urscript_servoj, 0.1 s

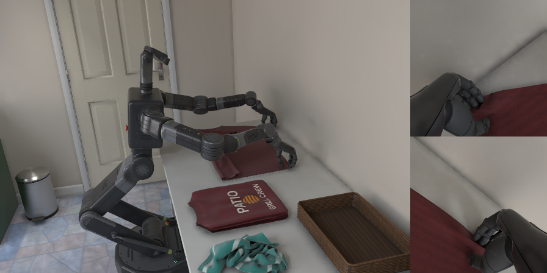R joints 83 47 -79 77 -121 55 -145, 661 -308 816, 2 -1 -100, 100 1 2, 21, tips 14 27 124, 21 64 125, 4 63 125, -12 61 122, -28 66 109. L joints 76 14 -48 45 35 -63 23, 751 183 816, 3 1 -100, -100 -1 -3, 28, tips 14 -24 124, 21 -67 125, 4 -67 125, -13 -67 121, -28 -71 109. Torso joints 207. Base. Camera 22 -1891 1667, 15 91 -38, 98 -18 -7
servoj([1.4403, 0.8240, -1.3754, 1.3399, -2.1148, 0.9618, -2.5264]) # right
rq_move(199) # right
set_thumb([0.014, 0.027, 0.124]) # right
set_index([0.021, 0.064, 0.125]) # right
set_middle([0.004, 0.063, 0.125]) # right
set_ring([-0.012, 0.061, 0.122]) # right
set_little([-0.028, 0.066, 0.109]) # right
servoj([1.3290, 0.2386, -0.8330, 0.7812, 0.6047, -1.0910, 0.3983]) # left
rq_move(180) # left
set_thumb([0.014, -0.024, 0.124]) # left
set_index([0.021, -0.067, 0.125]) # left
set_middle([0.004, -0.067, 0.125]) # left
set_ring([-0.013, -0.067, 0.121]) # left
set_little([-0.028, -0.071, 0.109]) # left
set_torso([0.207])
set_base([0.000, 0.000, 0.0000])

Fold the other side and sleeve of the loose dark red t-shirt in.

servoj([1.4323, 0.8341, -1.3778, 1.3554, -2.1246, 0.9563, -2.5149]) # right
rq_move(220) # right
set_thumb([0.015, 0.031, 0.124]) # right
set_index([0.021, 0.059, 0.125]) # right
set_middle([0.004, 0.058, 0.125]) # right
set_ring([-0.012, 0.055, 0.122]) # right
set_little([-0.028, 0.060, 0.109]) # right
servoj([1.3159, 0.2474, -0.8339, 0.8014, 0.6010, -1.0946, 0.4071]) # left
rq_move(199) # left
set_thumb([0.015, -0.026, 0.124]) # left
set_index([0.021, -0.062, 0.125]) # left
set_middle([0.004, -0.062, 0.125]) # left
set_ring([-0.013, -0.062, 0.121]) # left
set_little([-0.028, -0.066, 0.109]) # left
